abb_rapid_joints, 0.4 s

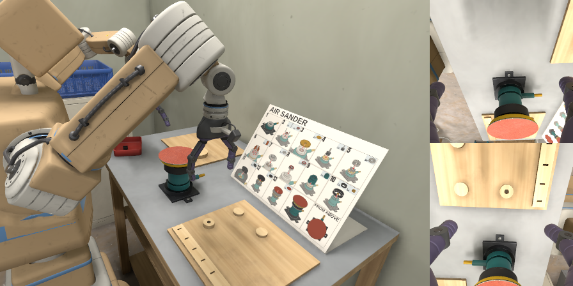R joints 145 23 -123 101 -72 43 -18, 389 -226 176, 0 0 -100, -100 1 0, 100, tips 0 -59 146, 0 58 147. L joints 131 37 -101 110 -69 36 -8, 372 164 167, 0 -34 -94, 100 -1 0, 126, tips 0 75 146, 0 -74 146. Torso joints 370. Base. Camera 39 -721 524, 53 74 -41, 83 -56 5
T_ROB_R: MoveAbsJ [145.3,22.8,-122.8,101.5,-71.6,43.3,-17.5], vmax, fine, tool0;
T_ROB_R: g_MoveTo 99.9;
T_ROB_R: Set_thumb [0.0,-58.6,145.9];
T_ROB_R: Set_index [0.0,57.9,146.7];
T_ROB_L: MoveAbsJ [130.9,37.4,-101.2,110.2,-68.7,35.8,-8.4], vmax, fine, tool0;
T_ROB_L: g_MoveTo 126.1;
T_ROB_L: Set_thumb [0.0,74.7,146.1];
T_ROB_L: Set_index [0.0,-73.7,146.3];
Set_torso [369.6];
Set_base [0.0,0.0,0.0];

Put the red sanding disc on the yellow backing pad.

Stop;
